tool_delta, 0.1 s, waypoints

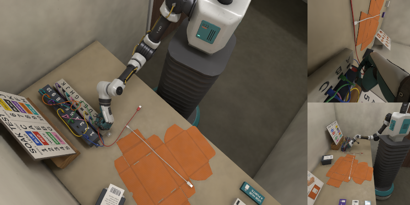R -173 1150 342, -60 55 -59, 77 18 -61, 0, tips 17 38 106, 19 52 108, 7 45 65, -10 43 58, -21 40 53. Base. Camera 2041, 10 91 40, 99 -11 0

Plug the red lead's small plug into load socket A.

R502502503507496501500t501503498i500497498m500500500r500499501l500500500 B500500500
